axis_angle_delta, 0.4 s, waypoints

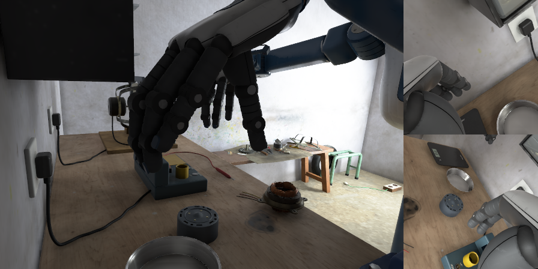R 585 -342 1096, 0 0 -100, 78 63 0, 120, tips 21 -4 177, 34 138 178, 9 138 178, -14 57 94, -30 55 85. L 825 25 1129, 0 0 -100, -100 0 0, 136, tips 21 15 175, 30 -148 177, 6 -149 178, -18 -150 173, -40 -147 146. Camera 977 307 1215, -44 -87 -22, -89 45 4

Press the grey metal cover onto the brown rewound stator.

right position: 4.0 5.8 -1.0; rotation: 0.01 -0.01 1.00 17.8; gripper: 12.0; thumb: 0.0 0.0 0.0; index: 0.0 0.0 0.0; middle: 0.0 0.0 0.0; ring: -0.1 -0.1 0.1; little: 0.0 0.0 0.1
left position: 0.0 0.5 0.0; rotation: -0.72 0.69 -0.07 0.2
